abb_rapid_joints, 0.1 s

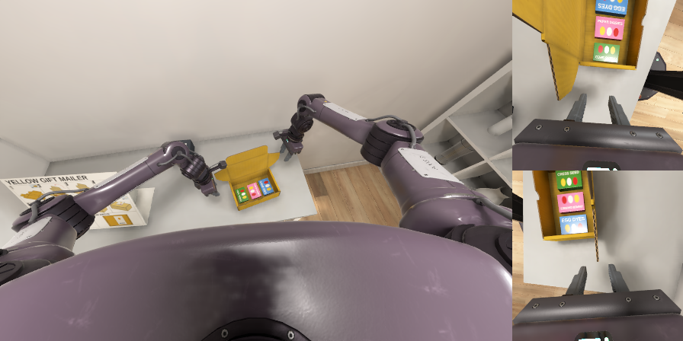R joints 64 23 -84 46 -70 -2 3, 556 -172 145, -8 19 -98, 96 29 -2, 40. L joints 37 42 -64 93 -71 -31 51, 408 155 137, 0 -14 -99, -96 -29 4, 40. Torso joints 910. Base. Camera 120 -3 841, 46 -3 -89, -7 -100 0
T_ROB_R: MoveAbsJ [63.5,22.9,-83.8,46.3,-70.2,-2.2,2.6], vmax, fine, tool0;
T_ROB_R: g_MoveTo 40.1;
T_ROB_L: MoveAbsJ [37.0,42.0,-63.9,93.3,-70.7,-30.8,51.3], vmax, fine, tool0;
T_ROB_L: g_MoveTo 40.4;
Set_torso [909.7];
Set_base [0.0,0.0,0.0];

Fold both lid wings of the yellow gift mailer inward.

T_ROB_R: MoveAbsJ [63.6,22.8,-83.8,46.0,-70.2,-2.1,2.5], vmax, fine, tool0;
T_ROB_L: MoveAbsJ [38.9,43.1,-61.4,87.6,-70.3,-24.1,45.1], vmax, fine, tool0;
Set_base [-0.1,0.0,0.0];
